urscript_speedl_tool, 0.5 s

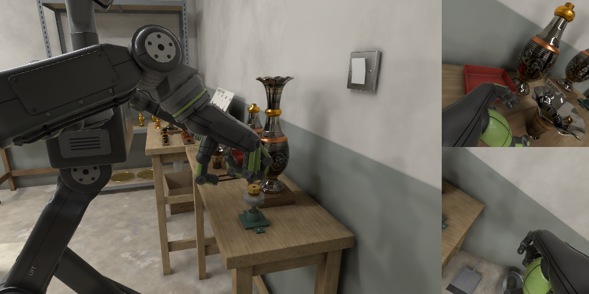R 15 188 398, 0 100 0, 100 0 7, 26, tips 17 18 106, 16 76 108, 6 44 74, -10 40 66, -21 39 59. L -18 386 1135, 5 47 -88, -100 -1 -6, 56, tips 15 -11 124, 24 -82 125, 7 -82 125, -10 -40 66, -21 -39 60. Base. Camera 429, -1 30 96, 100 2 0

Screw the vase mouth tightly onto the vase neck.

speedl(in_tool([0.001, 0.000, 0.000, 0.00, 0.00, 0.00]), a=5) # right
rq_move(185) # right
set_thumb([0.000, 0.000, 0.000]) # right
set_index([0.000, 0.000, 0.000]) # right
set_middle([0.000, 0.000, 0.000]) # right
set_ring([0.000, 0.000, 0.000]) # right
set_little([0.000, 0.000, 0.000]) # right
speedl(in_tool([0.016, 0.007, 0.024, 0.00, 0.00, 0.00]), a=5) # left
rq_move(106) # left
set_thumb([0.000, 0.000, 0.000]) # left
set_index([0.000, 0.000, 0.000]) # left
set_middle([0.000, 0.000, 0.000]) # left
set_ring([0.000, 0.000, 0.000]) # left
set_little([0.000, 0.000, 0.000]) # left
set_base([0.000, 0.000, 0.000])
